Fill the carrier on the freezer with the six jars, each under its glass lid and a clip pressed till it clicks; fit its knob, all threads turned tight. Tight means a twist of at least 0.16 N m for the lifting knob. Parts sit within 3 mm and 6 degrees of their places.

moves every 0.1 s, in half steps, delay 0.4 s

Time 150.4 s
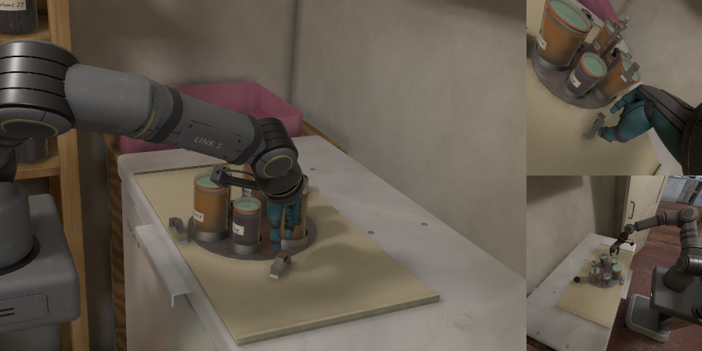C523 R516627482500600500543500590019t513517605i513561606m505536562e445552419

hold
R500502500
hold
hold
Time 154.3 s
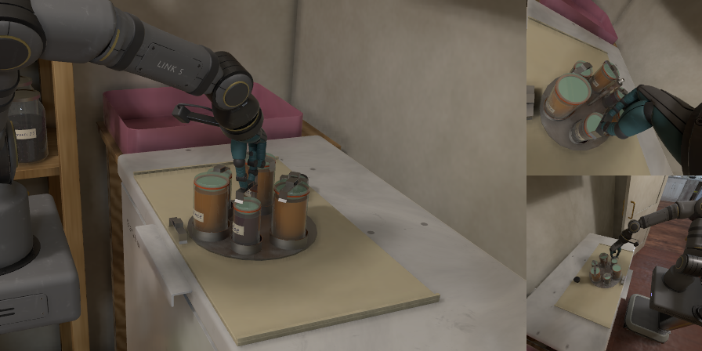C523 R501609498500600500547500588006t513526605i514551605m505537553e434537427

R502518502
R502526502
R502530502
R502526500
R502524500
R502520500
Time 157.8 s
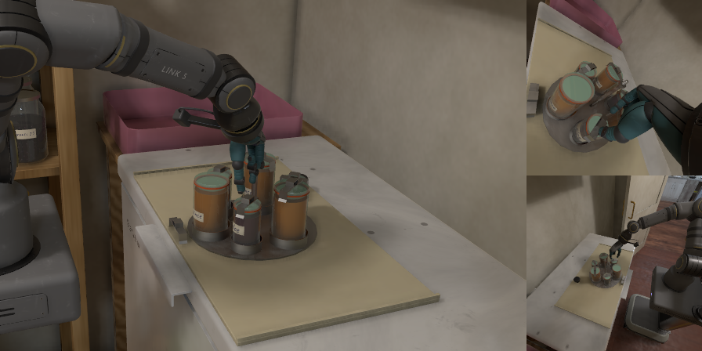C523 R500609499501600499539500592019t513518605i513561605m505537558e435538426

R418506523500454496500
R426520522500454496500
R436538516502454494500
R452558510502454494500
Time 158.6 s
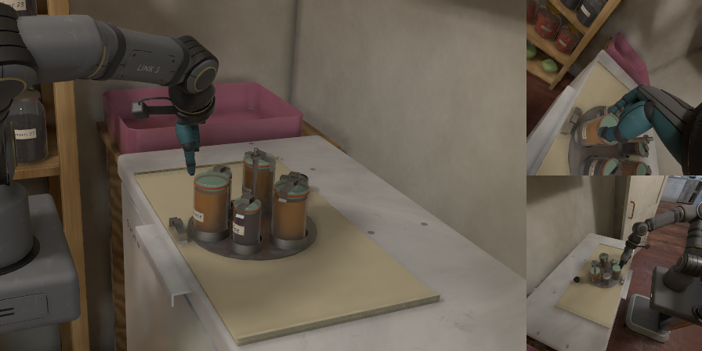C523 R476607506509600501488500599019t513517605i513561605m505536562e434544418

R502538506
R504524506
R502514506
hold
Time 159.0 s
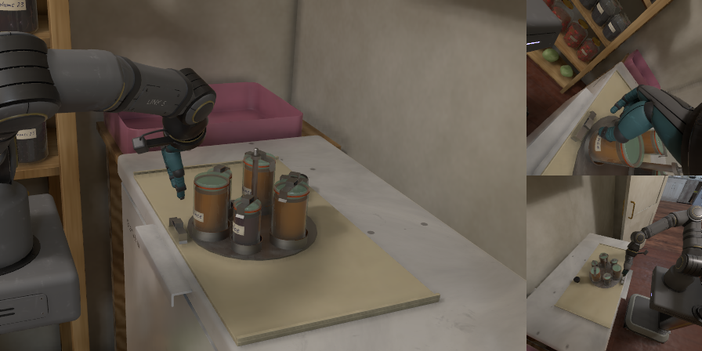C523 R472619507511599504466500594019t513517605i513561605m505536562e440551416

R502502502
hold
hold
hold
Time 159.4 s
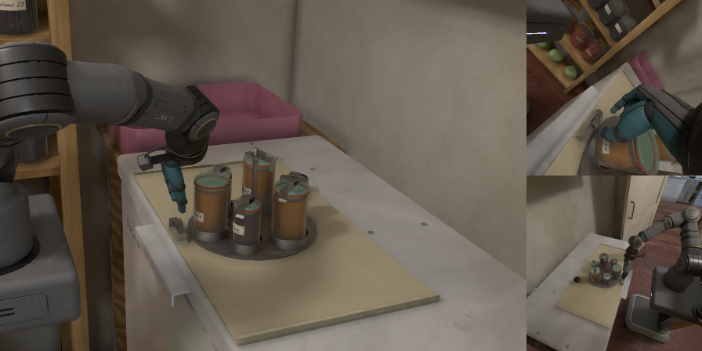C523 R472624508511599505462500593019t513517605i513561605m505536562e443552418

R502514500
R502528500
R502540500
R500542502
R500534502
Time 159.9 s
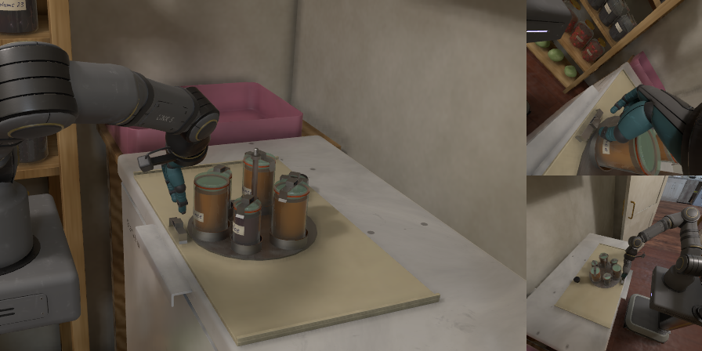C523 R472625508511599505462500593019t513517605i513561605m505536562e444552418

R500524500
R500514500
hold
hold
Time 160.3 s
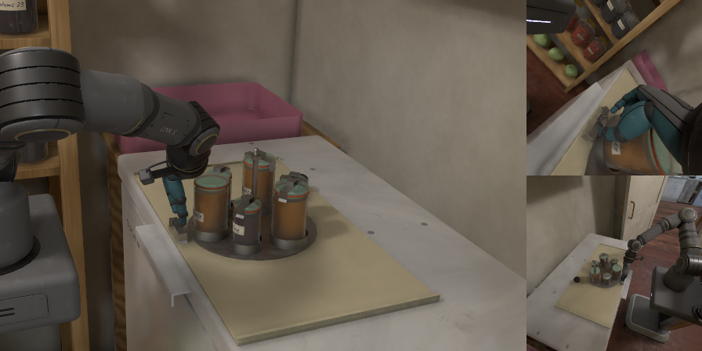C523 R472631508511599504462500593019t513517605i513561605m505536562e446554419

R502502500
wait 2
R502500500t500505500i500495500
R502498500
hold
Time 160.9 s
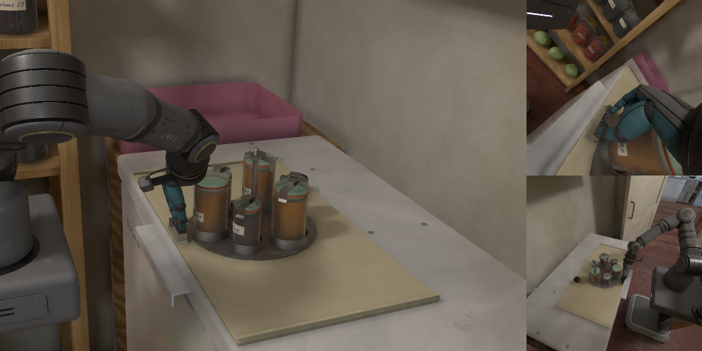C523 R472633508511599505462500593019t513517605i512561605m505536562e447555419

Rt500505500i500495500
Rt500505500i500495500
Ri500495500
Rt500505500i501495500
Rt500501500i500499500
Rt501505498i501495498m500500499
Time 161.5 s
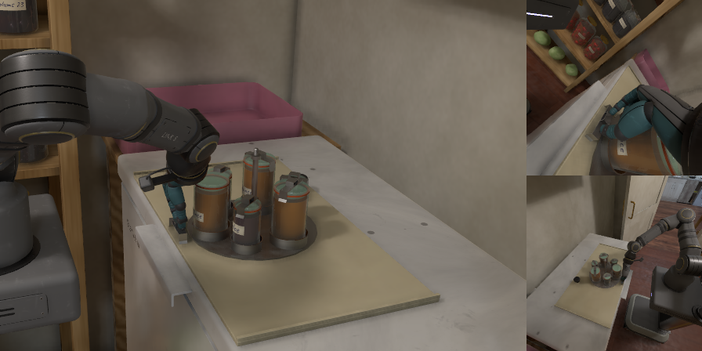C523 R472633508511599504462500593012t513522605i513556605m505536562e447555419

Rt501509497i501491497m500500497
Rt501511496i502489496
R500498500m500500497
R500486500m500500497
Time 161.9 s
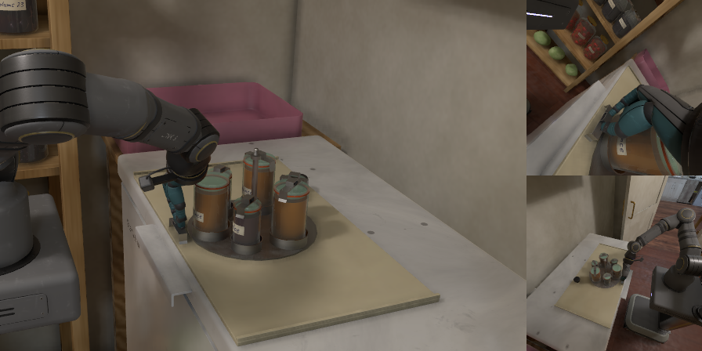C523 R472633508511599504462500593007t513525605i513553606m505537562e447555419

R500470500
R500444500i501490497m500500497
R500420500
R502398500
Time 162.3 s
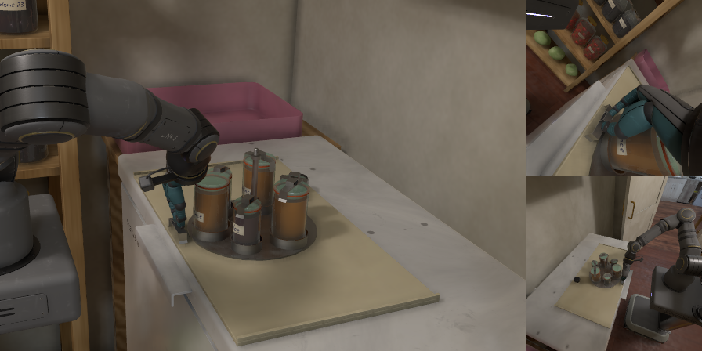C523 R472633508511599504462500593006t513526604i513552605m505537559e447555419

R504382500m500500498
R508382500
R516390500
R528416500m500501498
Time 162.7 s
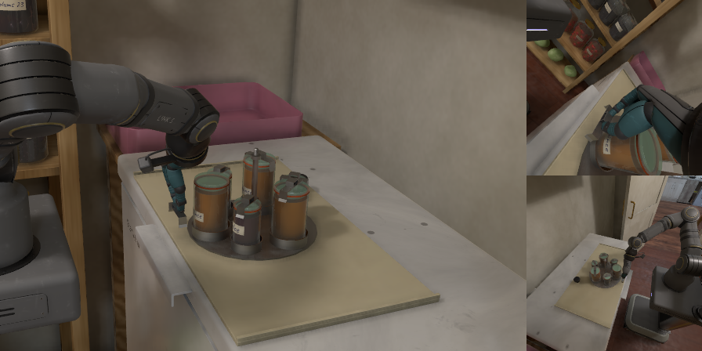C523 R472623508511599504462500593006t513526604i513552605m506537556e444552418

R542442502
R556466504
R562484504500502500500
R552504504
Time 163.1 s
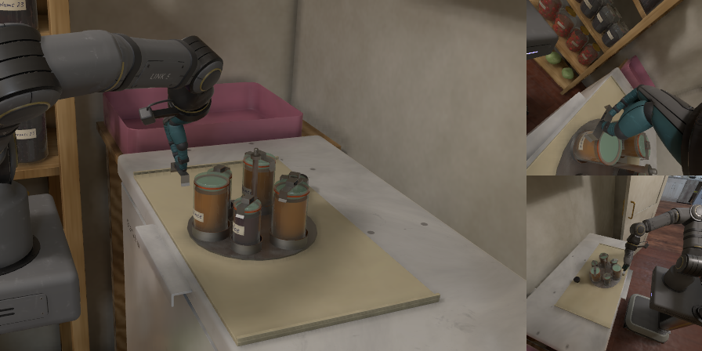C523 R474604508512599504462500593006t513526604i513552605m506537554e439548418

R536522504
R520530504
R510528506
R506520506
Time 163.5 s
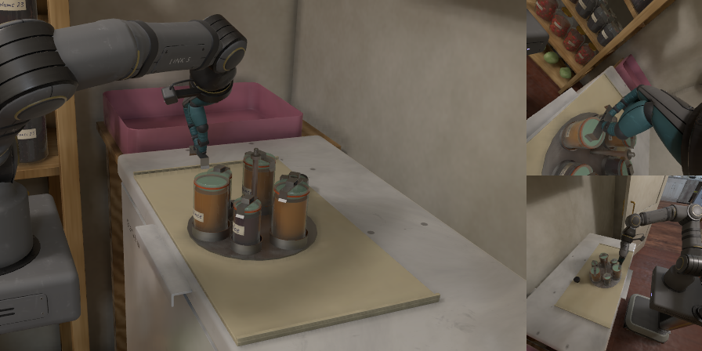C523 R482599509511599505463500593006t513526604i513552605m506538553e442548420

R502512506
R502506504
hold
hold
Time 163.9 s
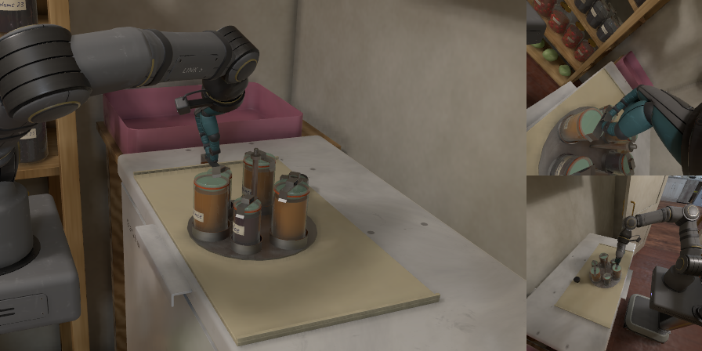C523 R486603509511599504463500593006t513526604i513552605m506538553e445549422

hold
R502510502
R502518502
R502526502e512514498
R502528502
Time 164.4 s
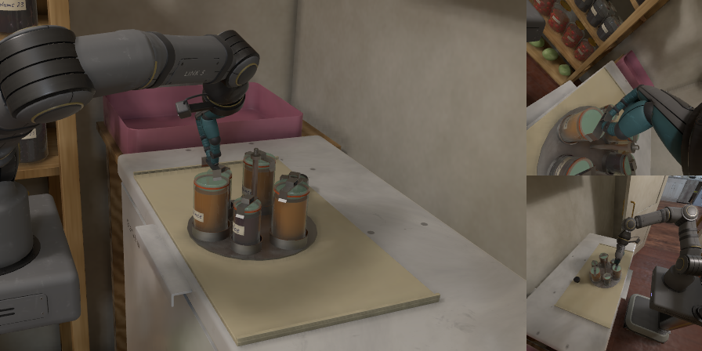C523 R486604510511599504463500593006t513526604i513552605m506538553e446549423

R502526500
R502524500
R500520500
R500520500
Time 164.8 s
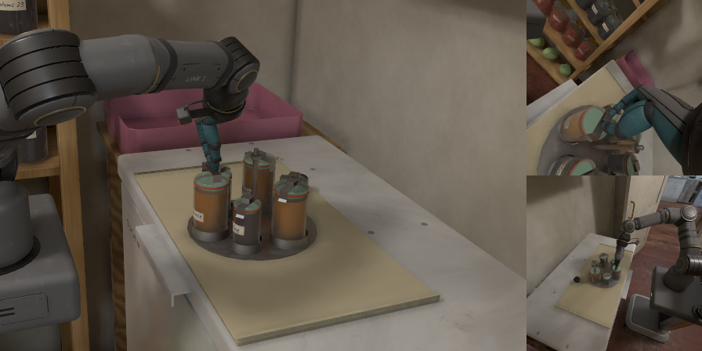C523 R486607510511599504463500593006t513526604i513552605m506538553e447550423

R500522500
R502526500
R502528500
R502528500
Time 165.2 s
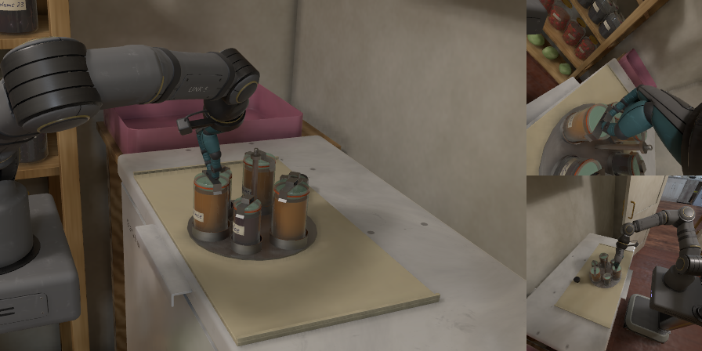C523 R486611510511599505463500593006t513526604i513551605m506538553e448552422

R502530500
R502528500
R502522500
R502514500
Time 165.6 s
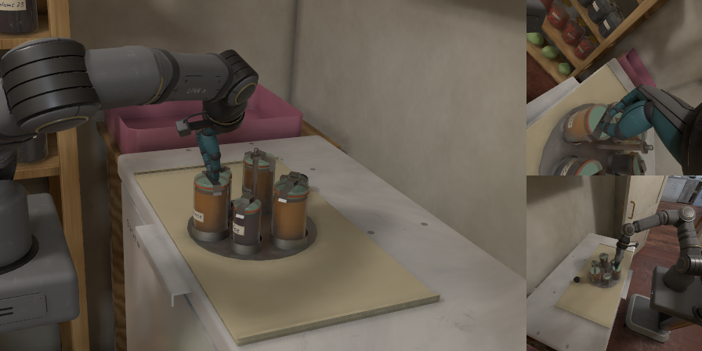C523 R486611510512599505464500593007t513525604i513551605m506538553e449552422

R502508500
R502504500
R502502500
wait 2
Rt500508498i501493498
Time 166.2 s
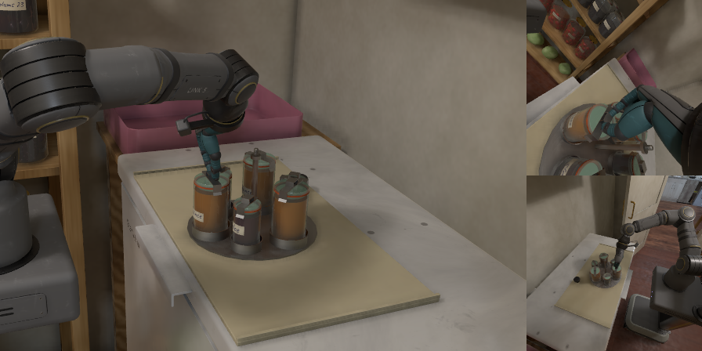C523 R486611510511599505463500593007t513525604i513551605m506538553e448552422

Rt500503499i500498499
R502500500t500499500i500501500
Rt500499500
R500498500t500498500i500502500
R500496502t500498500i500503500
R502484506500502500500t500494500i500507500m500500501
R508472514500504500500t500488500i500513500m500501503
R518462540500514502500t500485501i500516501m500500505
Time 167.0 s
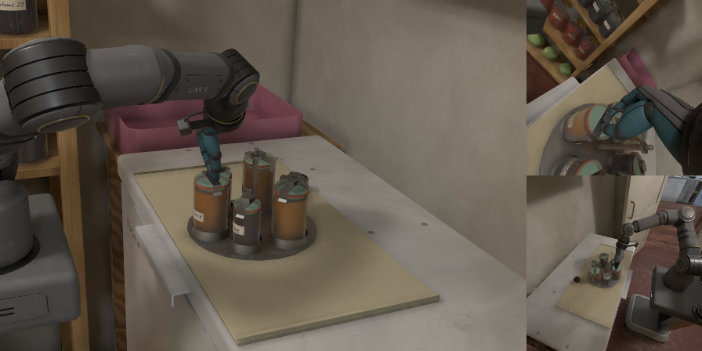C523 R486611510511599504463500593009t513524604i513552605m506538553e448552422

R530460568500522504500m500500505
R541462598498532506500t500493500i500508500m500500505
R549468616498536506500m500499504
R561478624500540506500m500499503
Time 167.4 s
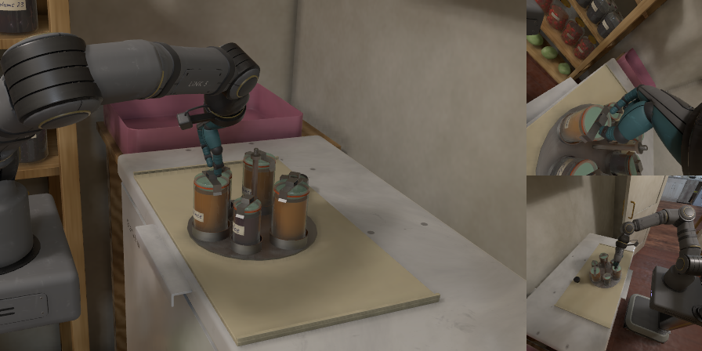C523 R487608512511599504464500593021t513516604i513562605m506538555e448551423

R571488622500542506500m500499502
R583504615502542504500
R593518605502542504500
R601534593502542504500
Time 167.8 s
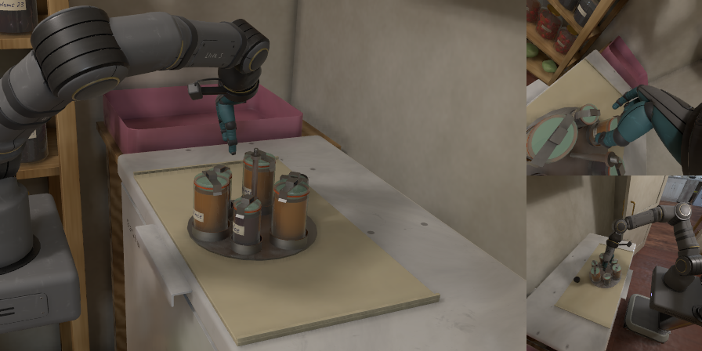C523 R493602527508600501481501598035t513507604i513572605m506537560e453546435

R605548581502542504500
R600564569502542504500
R586576557502538504500
R562580540502532502500e522566556
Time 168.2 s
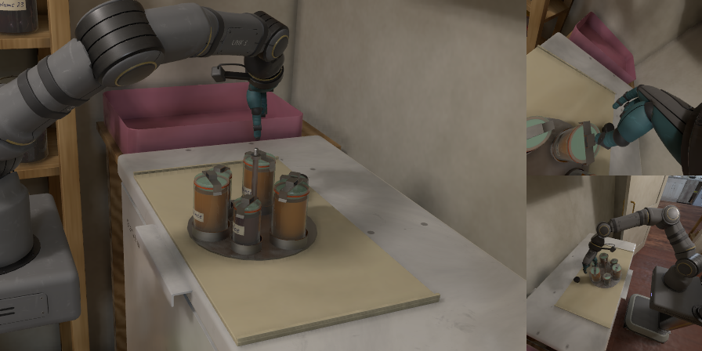C523 R507603546504600500504500600035t513507604i513572605m506537562e460547454

R540576524500524502500
R522562510
R514544504
R508528502
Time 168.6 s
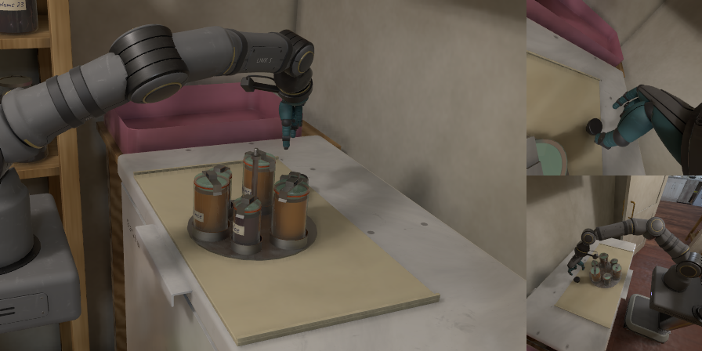C523 R522613558500600500527500596035t513507604i513572605m506537562e466557471

R506516502
R506508502
hold
hold
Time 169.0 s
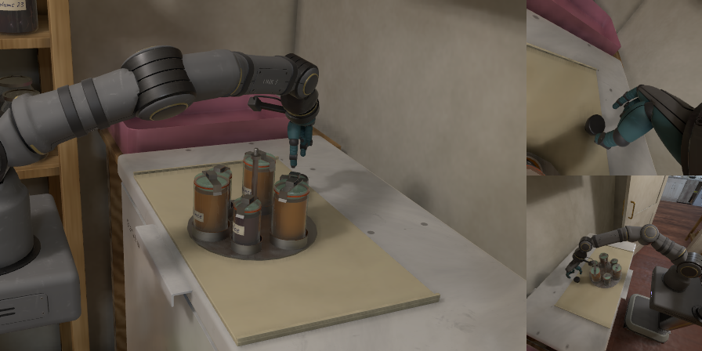C523 R526623560500600500534501594035t513507604i513572605m506537562e469565476

hold
hold
R500514498
R498528498502500500500
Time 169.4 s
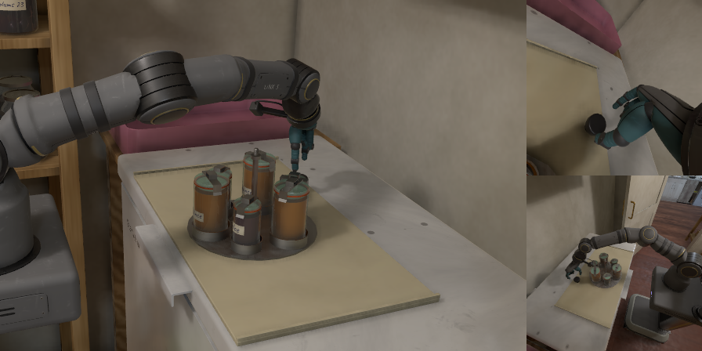C523 R527624560500600500534500594035t513507604i513572605m506537562e469567477

R498540498
R500542498
R500534498
R500526498
R500514498
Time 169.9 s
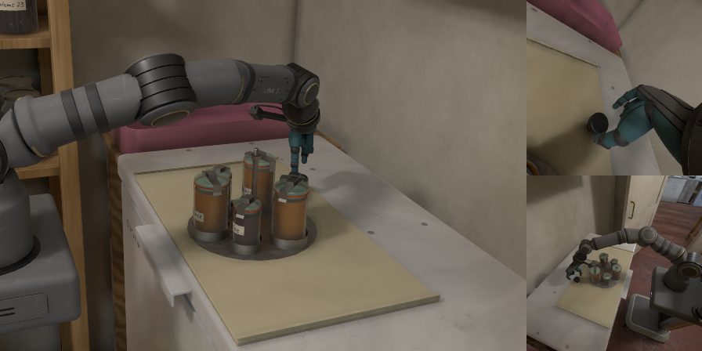C523 R527627560500600500534500594035t513507604i513572605m506537562e469568477

hold
hold
hold
hold
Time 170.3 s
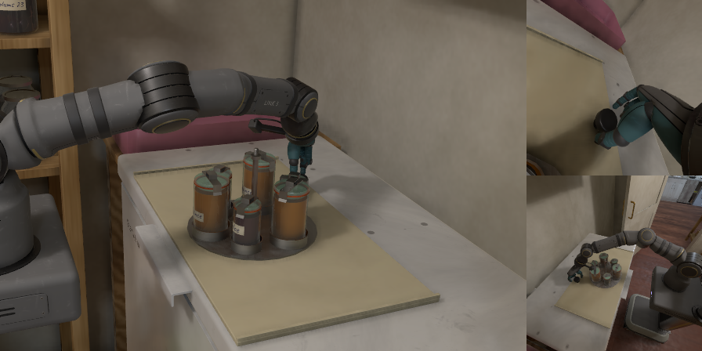C523 R527633560500600500534500594035t513507604i513572605m506537562e470570476

hold
hold
R500498498
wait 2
Rt500506500i500494500
Rt500512500i500488500
Rt500512500i500487500
Rt500511500i500488500
Rt500500499i500498500
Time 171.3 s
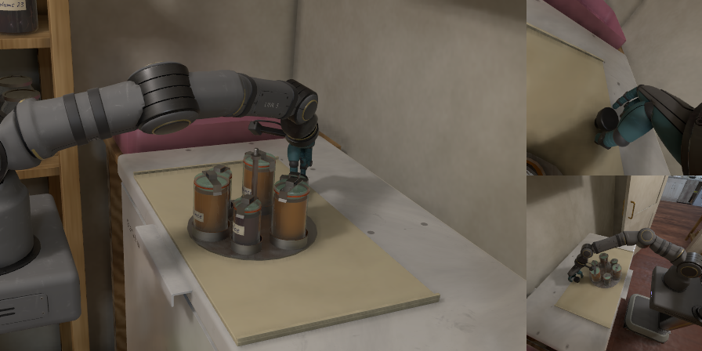C523 R527633560500600500534500594035t513507604i513572605m506537562e470570476

Rt501505499i501493499m500500499
Rt501511498i502488497m500500497
R500500498t501514498i502487497
R500492498t501516497i502485496m500500497
R500478498500496500500i501485497m500500497
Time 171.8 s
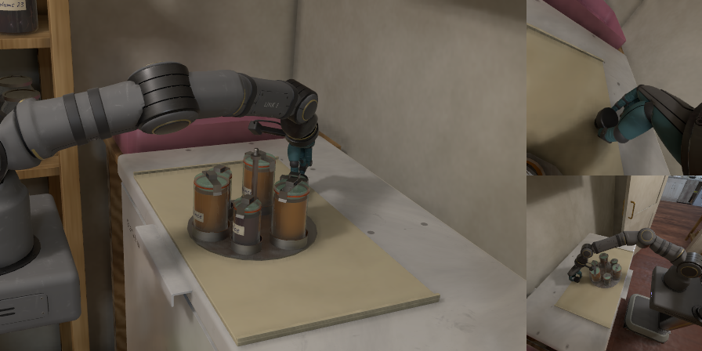C523 R527633560500600500534500594022t513515604i513563606m506537562e470570476

R498456494500488500500
R496430490500476500500m500500497
R490410480500466500500
R484400468500460500500
